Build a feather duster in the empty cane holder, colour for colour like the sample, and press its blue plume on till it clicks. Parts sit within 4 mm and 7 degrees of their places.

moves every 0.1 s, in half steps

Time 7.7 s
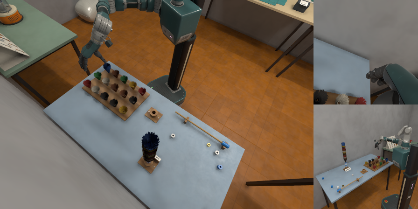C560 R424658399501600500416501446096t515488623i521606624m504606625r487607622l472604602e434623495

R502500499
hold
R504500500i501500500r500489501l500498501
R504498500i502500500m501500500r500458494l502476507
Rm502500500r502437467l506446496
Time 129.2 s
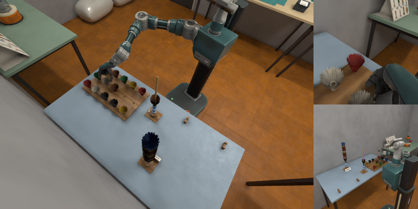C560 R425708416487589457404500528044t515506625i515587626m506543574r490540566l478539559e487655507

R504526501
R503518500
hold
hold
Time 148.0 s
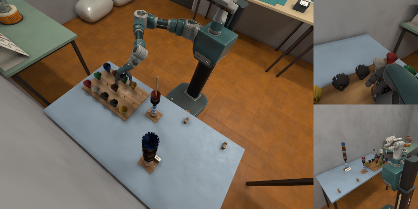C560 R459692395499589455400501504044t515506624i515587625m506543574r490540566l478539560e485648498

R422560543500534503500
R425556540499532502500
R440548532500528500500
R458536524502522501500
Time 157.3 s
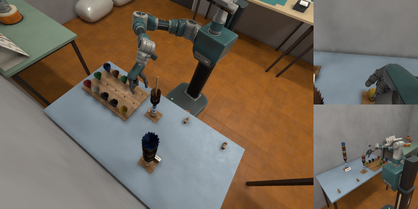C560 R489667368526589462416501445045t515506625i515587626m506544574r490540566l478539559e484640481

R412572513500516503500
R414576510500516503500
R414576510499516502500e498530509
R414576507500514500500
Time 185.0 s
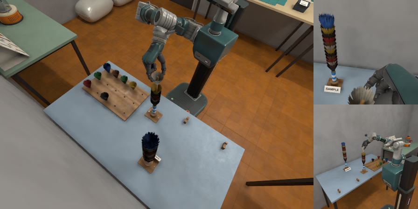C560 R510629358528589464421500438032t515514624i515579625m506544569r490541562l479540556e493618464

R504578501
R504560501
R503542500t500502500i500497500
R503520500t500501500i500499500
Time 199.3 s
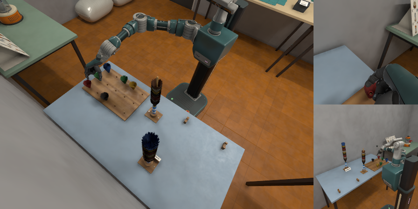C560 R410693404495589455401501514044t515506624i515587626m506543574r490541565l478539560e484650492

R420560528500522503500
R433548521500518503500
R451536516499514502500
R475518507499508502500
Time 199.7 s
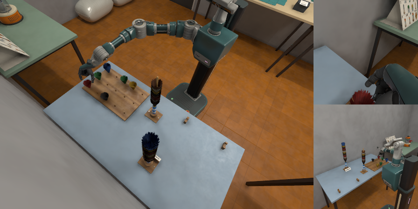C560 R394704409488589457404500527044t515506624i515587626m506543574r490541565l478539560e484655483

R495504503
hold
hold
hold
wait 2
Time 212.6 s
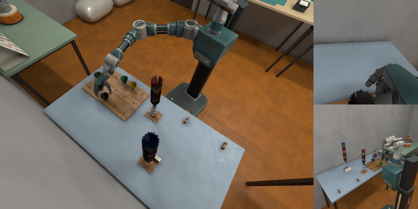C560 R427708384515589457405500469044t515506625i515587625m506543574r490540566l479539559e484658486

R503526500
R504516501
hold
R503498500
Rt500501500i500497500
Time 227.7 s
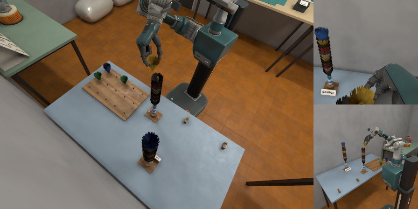C560 R505611364528589464422500438032t515514625i515579625m506543569r490541562l478540556e496611468

R537514464
R534512464501500498500
R523508477
R509508489
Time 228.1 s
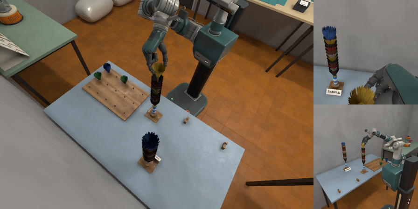C560 R511613358529589465422501438032t515514625i515579625m506543569r490541562l478540556e498610461

R503508497
R501508498
R503508497
R503508500
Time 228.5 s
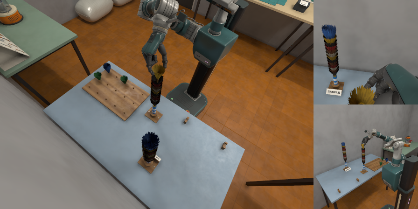C560 R511615357529589465422501438032t515514625i515579625m506543569r490541562l478540556e497611461

R504508501
hold
R503500500
Rt499504500
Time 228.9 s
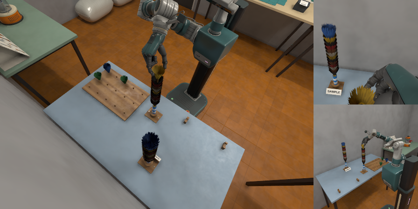C560 R511616358529589465422501438032t515514625i515579625m506543569r490541562l478540556e497612462

hold
hold
hold
R504500501
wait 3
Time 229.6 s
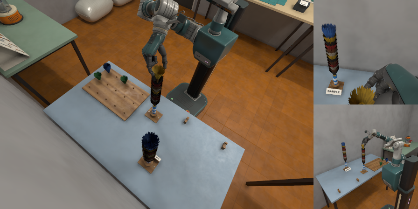C560 R511616358529589465422501438032t514514625i515579625m506543569r490541562l478540556e497612462

R504516501
R504530501
R503534500
R504526498t501503500
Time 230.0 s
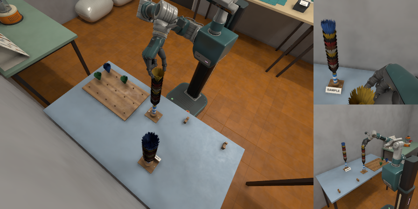C560 R511620358529589465422501438032t514514625i515579625m506543569r490541562l478540556e495614463

R504514498t500501500i500499500
Rt500499500i500501500
Rt500499500i500502500
Rt500498500i500502500
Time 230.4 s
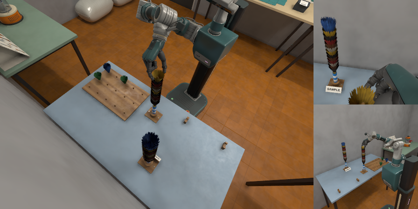C560 R511623358529589465422501438034t514513625i515580625m506543569r490541562l478540556e495615463

Rt500497500i500502500
Rt500494500i500505500m500500501r500500501
Ri500505500m500500503r500500502l500500501
Rt501497500m500500504r500499503l500499503
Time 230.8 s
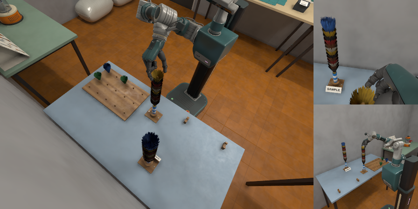C560 R511623358529589465422501438040t514509625i515584625m506543570r490541562l478540556e495615463

Rr500499503
Rm500500502
Rl501500501
Rr500500501
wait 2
R491494516i500501500
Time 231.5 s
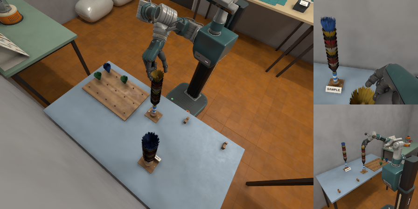C560 R511623358529589465422501438043t515507625i515586625m506543574r490540566l479539560e495615463

R477492536500504500500
R460506555504510501500
R450528566509518502500
R442546569510522501500e483514562
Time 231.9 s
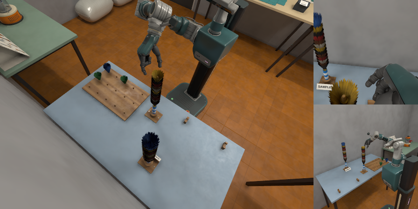C560 R503625368526590466418502443043t515507625i515587625m506543574r490540566l479539560e492617472

R441552570510524501500
R439552569511524502500
R438554568513524503500
R438556565513524501500
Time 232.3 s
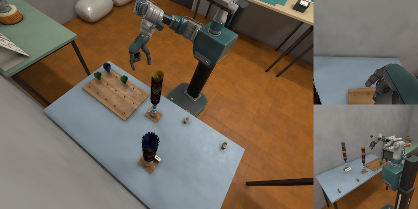C560 R489636383520593468409505459043t515507625i515587625m506543574r490540566l479539560e489621485

R438556565513524501500
R438556565511524502500
R438556565511524502500
R439558564511526502500
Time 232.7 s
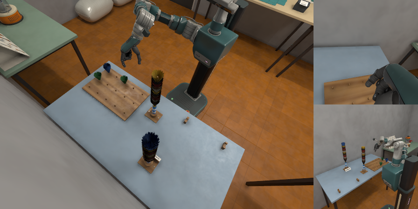C560 R475649397514595473403508476043t515507625i515587625m506543574r490540566l479539560e488627495

R437558562511526502500
R437558562511524502500e501522538
R437560562511524502500e502520537
R436560561511524502500
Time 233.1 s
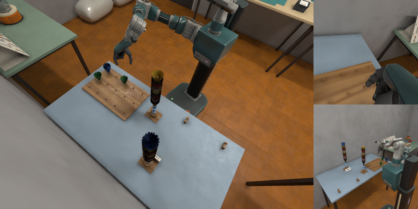C560 R462662411509597479400508494043t515507625i515587625m506543574r490540566l479539560e488632503

R437560559511524502500
R437560559511524502500
R437560559513524503500
R434560560512524505500
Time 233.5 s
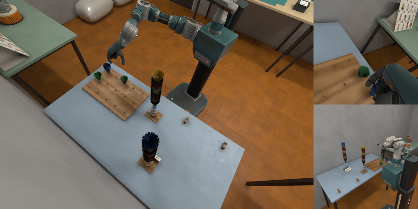C560 R448675424505599486401507512043t515507625i515587625m506543574r490540566l479539560e488637508

R436562558510526504500
R436562558511526502500
R436562558511524502500
R437560557510524504500
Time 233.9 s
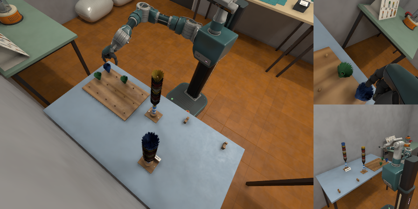C560 R433688436502600494405504530043t515507625i515587625m506543574r490540566l479539560e488642510

R441558555510522504500e497514495
R452548543509518502500e496506489
R465534531507514501500
R483516517
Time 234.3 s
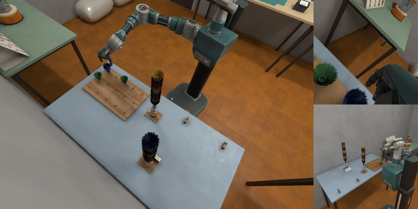C560 R423699446501600500410501543043t515507625i515587625m506543574r490540566l479539560e487644508

hold
R502498501
hold
R501502498
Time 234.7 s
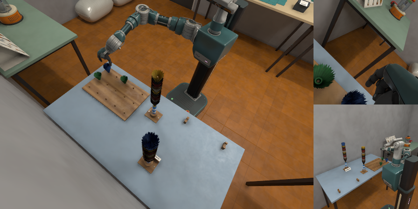C560 R422700447500600500410500544043t515507625i515587625m506543574r490540566l479539560e487644508

R503516500499502502500
R504532501
R504540501
R503536500
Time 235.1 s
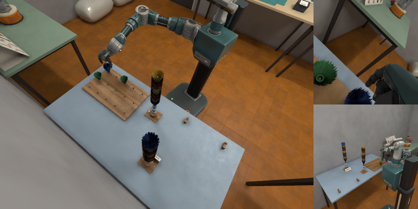C560 R422705447500600500411500545043t515507625i515587625m506543574r490540566l479539560e487646508

R503522500
hold
hold
Rt500501500i500497500
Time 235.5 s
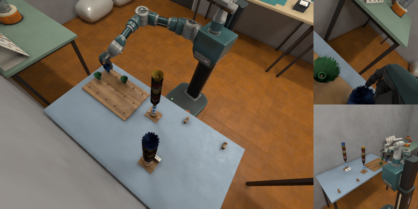C560 R422708447500600500411500545043t515507625i515587625m506543574r490540566l479539560e487647508

Rt500503500i500495500
hold
Rt500503500i500495500
Rt500503500i500495500
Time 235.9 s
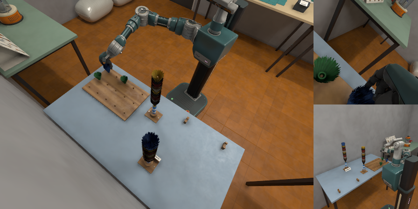C560 R422708447500600500411500545037t515510625i515581625m506543574r490540566l479539560e487647508

Ri500495500
Rt500503500i500495500
Rt500504500i501495500
Rt501513499i502487498m500500497r500500497l500500498
Rt501522497i502479496
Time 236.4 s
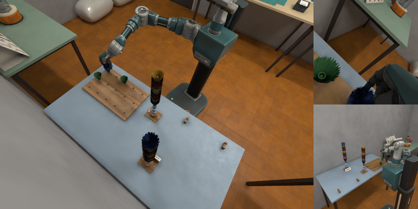C560 R422708447500600500411500545034t515511625i515577626m506543573r490540565l479539559e487647508

R503494500t501523496i502478495m500500497r500500497l501500497
R503476500t501525496i502476495m500500497r500500497
R504454495500498500500m500500497r500500497l501501498
R514432475500488500500m500500497r500500497l500500498
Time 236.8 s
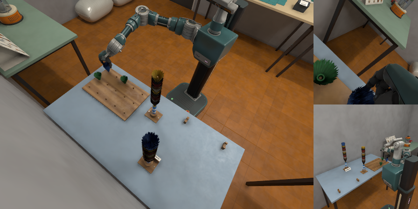C560 R422704447500600500410500544033t515513625i514577625m506543569r490540561l479540556e487645508

R525418453502476501500m500500497r500500497l500500498
R533412438502470501500
R535410435500468500500m500500497r500501497l500501498
R537412437500468500500
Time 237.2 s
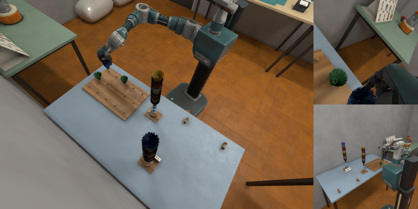C560 R426689437499600500404499529033t515512625i514577625m506543566r490540559l479540554e487640505

R538410435500468500500
R540412436500468500500m500501499r499501499l500501498
R541412435500468500500e501462466
R543414436500470500500e503460466
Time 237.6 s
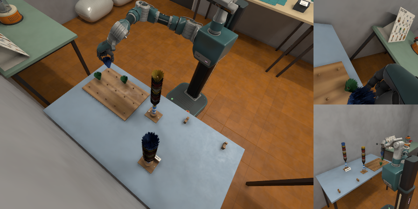C560 R434670423500600500400500506033t515512625i514577625m506544564r490541557l478541552e487633499

R545414436500470500500m500501499r500502499
R547416437500468500500
R547418437500468500500
R548418436500468500500
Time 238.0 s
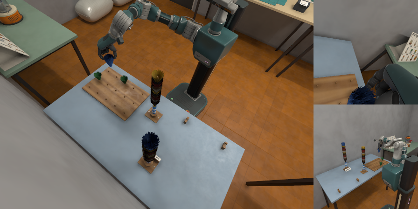C560 R444651408500600500402500480034t515512625i514577625m506545563r490543556l478541551e488625491

R552418434500468500500
R554420436500468500500
R558422437500468500500
R560424438500470500500
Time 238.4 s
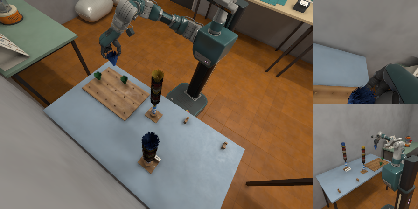C560 R453636396500600500408500460034t515512625i514577625m506545563r490543556l478541551e491618480

R561426436499470502500
R564428436499468502500
R568430437500468500500
R573432439500468500500
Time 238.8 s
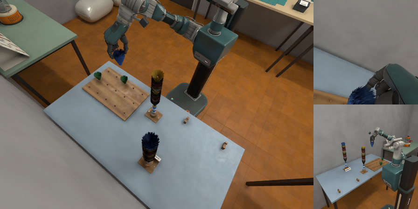C560 R467619381500600500421500438034t515512625i514577625m506545563r490543556l478541551e496610468

R575438438500468500500
R580442440500470500500
R585446442497470500500
R591456444497468500500
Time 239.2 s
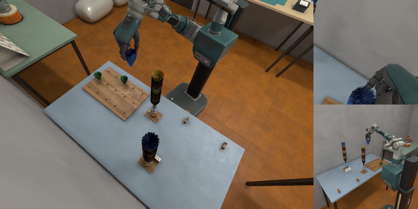C560 R483606368500600500437500422034t515512625i514577625m506545563r490543556l478541551e504603456

R595464450500468500500
R599478457500470500500
R598490464500472500500t500524495i504476494
R579502476500478500500
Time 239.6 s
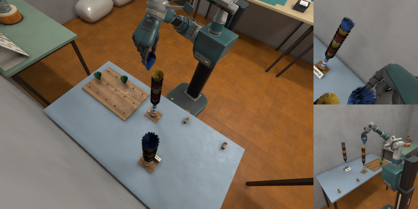C560 R503601358500600500456500410033t515513625i514577625m506545563r490543556l478541551e511600448

R557508486500484500500
R531508495
R511502499498496499500
hold
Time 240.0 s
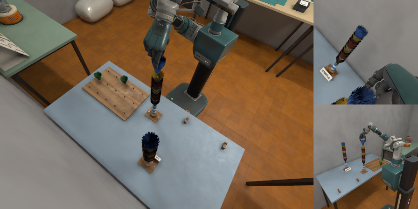C560 R510603356500600500463500407034t514512624i516576625m506545563r490543556l478541551e511601447

R503500500500500500500
R506502500
R514510505t503525496
R519520509
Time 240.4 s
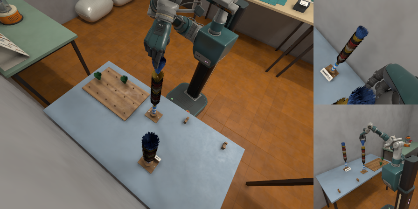C560 R511603356500600500463500407034t514512624i516576625m506545563r490543556l478541551e511601447

R512530508
R504532501
R498524499
R500516497
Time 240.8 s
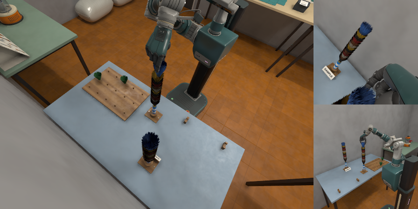C560 R512610357500600500463500407034t515512624i516576625m506545563r490543556l478541551e507604449

R498510499
R498510499
R500510500
R503510500
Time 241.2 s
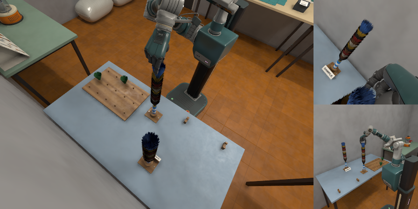C560 R511612357500600500463500407034t515512624i516576625m506545563r490543556l478541551e506605450

R504506498
hold
hold
R504500501
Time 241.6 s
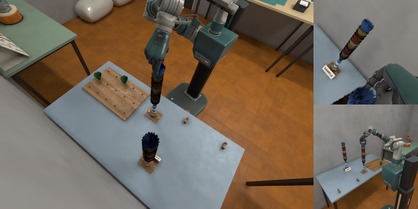C560 R511613357500600500463500407034t515512624i516576625m506545563r490543556l478541551e506606450

Rt504525496
Rt504526495i502475494
R503504500t503528495
R504510501i503474494
